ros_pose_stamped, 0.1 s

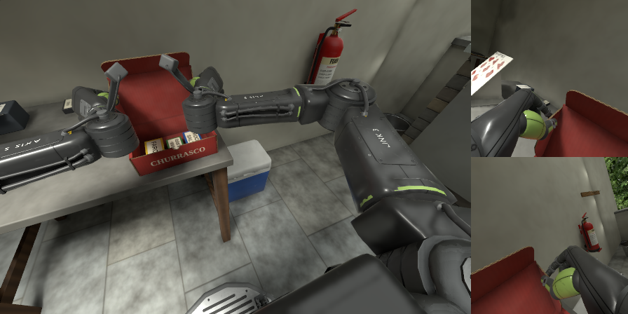R 631 -117 198, 89 26 -38, 39 -86 33, 0, tips 20 42 122, 16 55 123, 6 45 63, -10 43 56, -22 42 51. L 627 104 196, 88 -27 -38, -41 -85 -34, 0, tips 18 -43 123, 16 -56 126, 6 -44 67, -9 -40 60, -21 -40 54. Base. Camera 98 -31 423, 64 -26 -72, -38 -93 0
right_pose: {position: {x: 0.6310, y: -0.1166, z: 0.1976}, orientation: {x: 0.788, y: 0.265, z: 0.556, w: 0.021}}
right_gripper: {position: 0.0000}
right_thumb: {thumb_x: 0.0204, thumb_y: 0.0417, thumb_z: 0.1220}
right_index: {index_x: 0.0165, index_y: 0.0548, index_z: 0.1234}
right_middle: {middle_x: 0.0065, middle_y: 0.0449, middle_z: 0.0629}
right_ring: {ring_x: -0.0103, ring_y: 0.0434, ring_z: 0.0557}
right_little: {little_x: -0.0218, little_y: 0.0417, little_z: 0.0506}
left_pose: {position: {x: 0.6273, y: 0.1036, z: 0.1964}, orientation: {x: -0.784, y: 0.275, z: -0.556, w: 0.022}}
left_gripper: {position: 0.0000}
left_thumb: {thumb_x: 0.0183, thumb_y: -0.0430, thumb_z: 0.1231}
left_index: {index_x: 0.0160, index_y: -0.0557, index_z: 0.1257}
left_middle: {middle_x: 0.0065, middle_y: -0.0436, middle_z: 0.0675}
left_ring: {ring_x: -0.0094, ring_y: -0.0402, ring_z: 0.0596}
left_little: {little_x: -0.0209, little_y: -0.0397, little_z: 0.0541}
base: {forward: 0.0000, left: 0.0000, turn_left: 0.000}

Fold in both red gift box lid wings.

right_pose: {position: {x: 0.6293, y: -0.1071, z: 0.1965}, orientation: {x: 0.784, y: 0.274, z: 0.556, w: 0.021}}
right_thumb: {thumb_x: 0.0184, thumb_y: 0.0667, thumb_z: 0.1090}
right_index: {index_x: 0.0226, index_y: 0.0263, index_z: 0.1073}
right_middle: {middle_x: 0.0064, middle_y: 0.0446, middle_z: 0.0629}
right_ring: {ring_x: -0.0104, ring_y: 0.0437, ring_z: 0.0555}
right_little: {little_x: -0.0214, little_y: 0.0417, little_z: 0.0506}
left_pose: {position: {x: 0.6264, y: 0.0953, z: 0.1951}, orientation: {x: -0.782, y: 0.282, z: -0.556, w: 0.018}}
left_thumb: {thumb_x: 0.0197, thumb_y: -0.0718, thumb_z: 0.1072}
left_index: {index_x: 0.0232, index_y: -0.0204, index_z: 0.1049}
left_middle: {middle_x: 0.0065, middle_y: -0.0436, middle_z: 0.0645}
left_ring: {ring_x: -0.0104, ring_y: -0.0411, ring_z: 0.0566}
left_little: {little_x: -0.0209, little_y: -0.0407, little_z: 0.0521}
base: {forward: 0.0000, left: -0.0001, turn_left: 0.000}
